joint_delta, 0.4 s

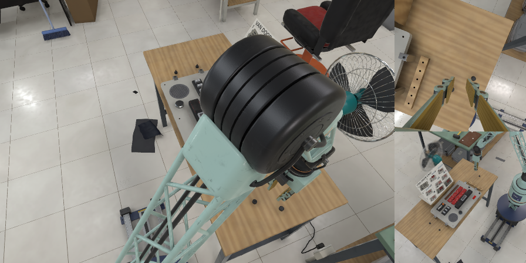R joints 77 26 121 3 32 -2, 181 -599 110, 2 0 -100, -97 -23 -3, 40. Torso joints 30. Base. Camera -38 -177 1036, 53 -21 -82, -36 -93 0

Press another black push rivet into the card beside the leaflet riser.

R542521499473482462500 B500500500
